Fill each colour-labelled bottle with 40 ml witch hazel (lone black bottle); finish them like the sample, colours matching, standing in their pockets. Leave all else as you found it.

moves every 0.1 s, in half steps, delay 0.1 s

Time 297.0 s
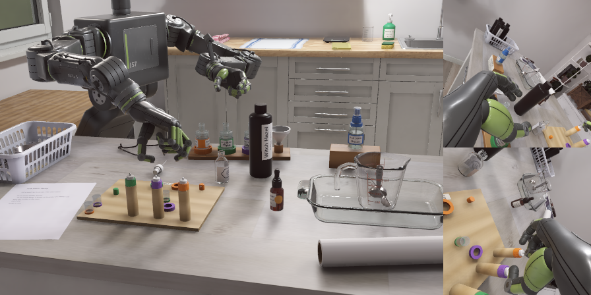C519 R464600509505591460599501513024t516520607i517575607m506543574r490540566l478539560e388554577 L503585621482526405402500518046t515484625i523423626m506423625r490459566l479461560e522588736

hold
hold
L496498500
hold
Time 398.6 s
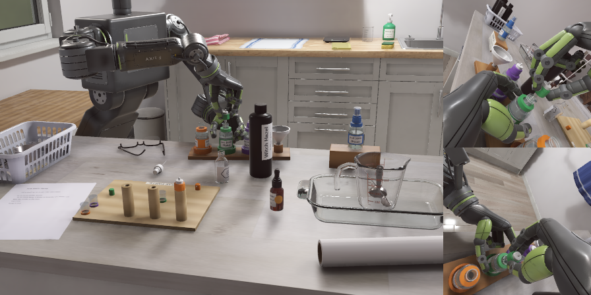C519 R499598603501600501579499561013t514532624i523559625m506562625r490543556l478542551e407554580 L500616606483526405402500518051t515486625i524421626m506421625r490460566l479461559e499616728

hold
hold
hold
hold
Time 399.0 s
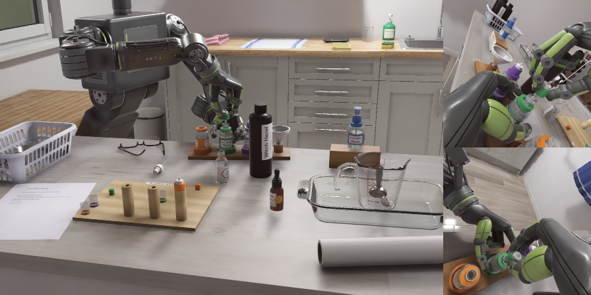C519 R499598603501600501579499561013t514532624i523559625m506562625r490543556l478542551e407554580 L500616606483526405402500518051t515486625i524421626m506421625r490460566l479461559e499616728

hold
hold
hold
hold
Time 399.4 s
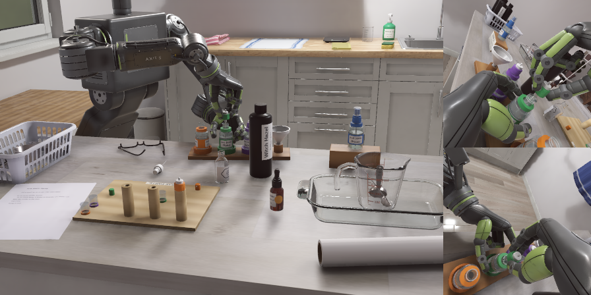C519 R499598603501600501579499561013t514532624i523559625m506562625r490543556l478542551e407554580 L500616606483526405402500518051t515486625i524421626m506421625r490460566l479461559e499616728

Lm501499500
hold
hold
Lm500499500
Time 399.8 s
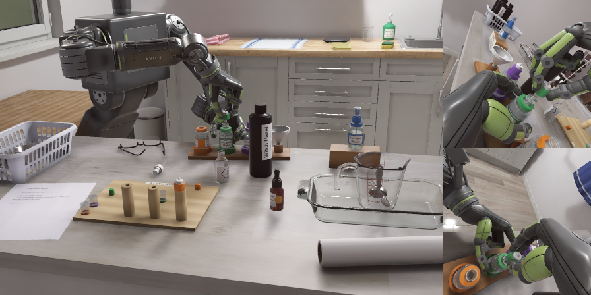C519 R499598603501600501579499561013t514532624i523559625m506562625r490543556l478542551e407554580 L500616606483526405402500518051t515486625i524421626m507420625r490460566l479461559e499616728

hold
hold
hold
Lm499500500
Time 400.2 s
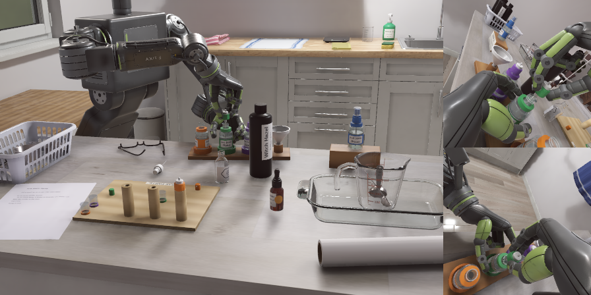C519 R499598603501600501579499561013t514532624i523559625m506562625r490543556l478542551e407554580 L500616606483526405402500518051t515486625i524421626m507420625r490460566l479461559e499616728

hold
hold
hold
hold
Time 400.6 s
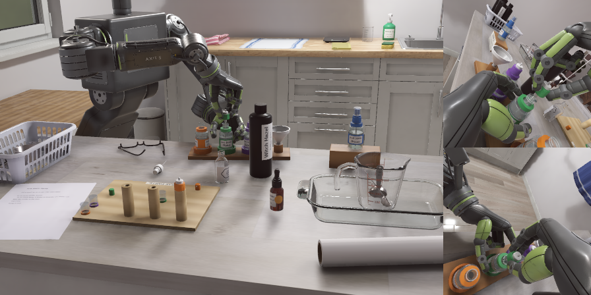C519 R499598603501600501579499561013t514532624i523559625m506562625r490543556l478542551e407554580 L500616606483526405402500518051t515486625i524421626m506420625r490460566l479461559e499616728

hold
hold
hold
hold
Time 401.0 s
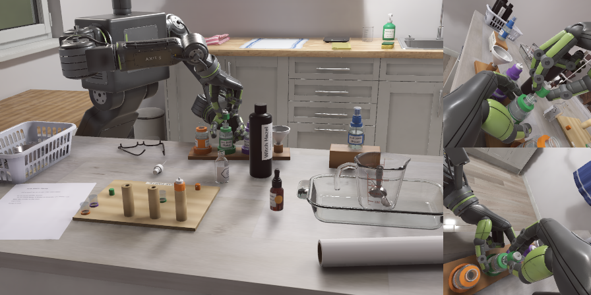C519 R499598603501600501579499561013t514532624i523559625m506562625r490543556l478542551e407554580 L500616606483526405402500518051t515486625i524421626m506420625r490460566l479461559e499616728

hold
R498502502
R498504502
R500506504
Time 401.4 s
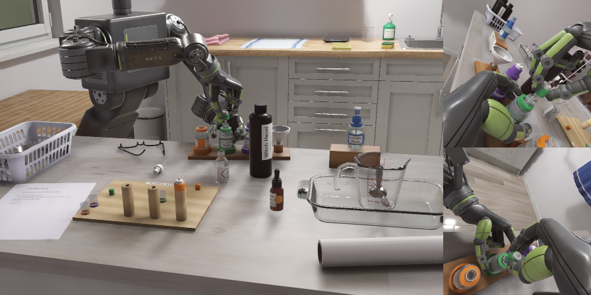C519 R499598603501600501579499561013t514532624i523559625m506562625r490543556l478542551e407554579 L500616606483526405402500518051t515486625i524421626m506420625r490460566l479461559e499616728

R500506504
R499504504
R498502502
R498502502
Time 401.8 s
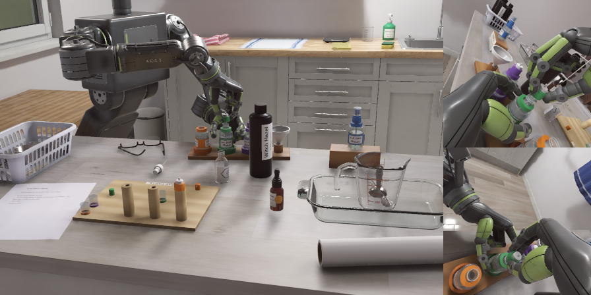C519 R499600603501600501579499561013t514532624i523559625m506562625r490543556l478542551e407555579 L500616606483526405402500518051t515486625i524421626m506420625r490460566l479461559e499616728

R500504502i498489496m500489495 Lm501500500
R500506504
R500508504
R499508504
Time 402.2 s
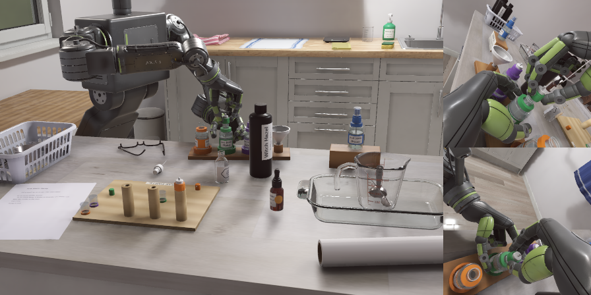C519 R499601603501600501579499561013t514532624i523559625m506562625r490543556l478542551e407555579 L500616606483526405402500518051t515486625i524421626m506421625r490460566l479461559e499616728

R498508502
R498506502
Lm499500500
hold
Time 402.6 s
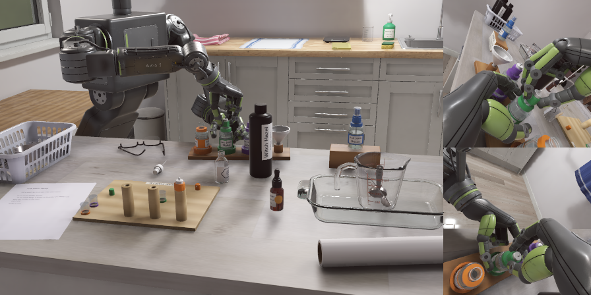C519 R499603603501600501579499561013t514532624i523559625m506562625r490543556l478542551e407557579 L500616606483526405402500518051t515486625i524421626m507421625r490460566l479461559e499616728

hold
hold
hold
hold
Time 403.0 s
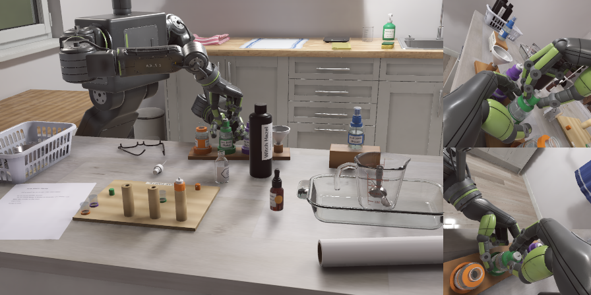C519 R499603603501600501579499561013t514532624i523559625m506562625r490543556l478542551e407557579 L500616606483526405402500518050t515486625i524421626m506421625r490460566l479461559e499616728

Lt500495500i500505500m500505500
hold
R500500502500504500500e500492498 Lt500495500i500505500m500505500
R500500502500510500500 Lt500495500i500505500m500505500
